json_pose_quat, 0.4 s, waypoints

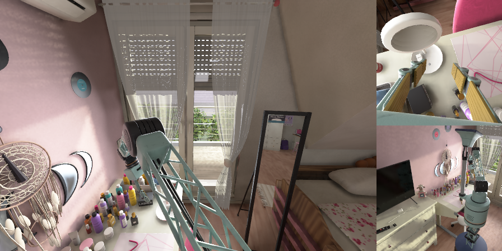R 778 482 221, -11 -41 -91, -92 39 -7, 74. Base. Camera 73 212 979, 94 2 -34, 2 -100 0
{"arm": {"position": [0.778, 0.482, 0.221], "rotation": [0.162, 0.532, -0.819, 0.145], "gripper": 0.074}, "base": [0.000, 0.000, 0.000]}

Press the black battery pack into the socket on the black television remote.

{"arm": {"position": [0.729, 0.464, 0.282], "rotation": [0.125, 0.378, -0.916, 0.047]}}
